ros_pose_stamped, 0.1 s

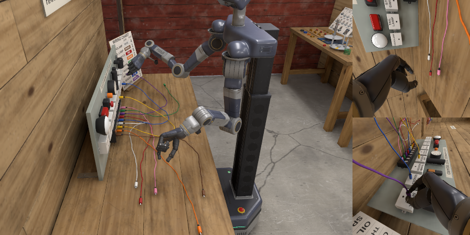R 636 -365 1002, 77 1 -64, -1 100 0, 3, tips 16 33 124, 16 58 125, 7 45 64, -10 43 57, -22 41 52. L 421 488 971, 33 69 -64, -90 43 0, 12, tips 15 -27 125, 15 -66 125, 6 -44 75, -10 -40 66, -21 -40 59. Base. Camera 424 1415 1733, -5 -85 -52, -100 6 0
right_pose: {position: {x: 0.6361, y: -0.3647, z: 1.0023}, orientation: {x: -0.003, y: 0.906, z: 0.002, w: 0.424}}
right_gripper: {position: 0.0031}
right_thumb: {thumb_x: 0.0156, thumb_y: 0.0332, thumb_z: 0.1236}
right_index: {index_x: 0.0159, index_y: 0.0577, index_z: 0.1252}
right_middle: {middle_x: 0.0068, middle_y: 0.0449, middle_z: 0.0639}
right_ring: {ring_x: -0.0104, ring_y: 0.0432, ring_z: 0.0569}
right_little: {little_x: -0.0216, little_y: 0.0412, little_z: 0.0517}
left_pose: {position: {x: 0.4208, y: 0.4881, z: 0.9712}, orientation: {x: -0.483, y: 0.767, z: 0.226, w: 0.357}}
left_gripper: {position: 0.0124}
left_thumb: {thumb_x: 0.0148, thumb_y: -0.0274, thumb_z: 0.1246}
left_index: {index_x: 0.0151, index_y: -0.0658, index_z: 0.1255}
left_middle: {middle_x: 0.0063, middle_y: -0.0439, middle_z: 0.0745}
left_ring: {ring_x: -0.0097, ring_y: -0.0401, ring_z: 0.0658}
left_little: {little_x: -0.0210, little_y: -0.0395, little_z: 0.0591}
base: {forward: 0.0000, left: 0.0000, turn_left: 0.000}

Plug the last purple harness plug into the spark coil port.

right_pose: {position: {x: 0.6373, y: -0.3634, z: 0.9964}, orientation: {x: -0.003, y: 0.908, z: 0.003, w: 0.418}}
right_gripper: {position: 0.0000}
right_thumb: {thumb_x: 0.0165, thumb_y: 0.0397, thumb_z: 0.1217}
right_index: {index_x: 0.0169, index_y: 0.0512, index_z: 0.1231}
right_middle: {middle_x: 0.0067, middle_y: 0.0447, middle_z: 0.0633}
right_ring: {ring_x: -0.0106, ring_y: 0.0433, ring_z: 0.0569}
right_little: {little_x: -0.0211, little_y: 0.0412, little_z: 0.0517}
left_pose: {position: {x: 0.4208, y: 0.4880, z: 0.9712}, orientation: {x: -0.483, y: 0.767, z: 0.226, w: 0.357}}
left_gripper: {position: 0.0122}
left_thumb: {thumb_x: 0.0145, thumb_y: -0.0275, thumb_z: 0.1249}
left_index: {index_x: 0.0146, index_y: -0.0659, index_z: 0.1255}
left_middle: {middle_x: 0.0062, middle_y: -0.0437, middle_z: 0.0745}
left_ring: {ring_x: -0.0098, ring_y: -0.0400, ring_z: 0.0654}
left_little: {little_x: -0.0208, little_y: -0.0396, little_z: 0.0587}
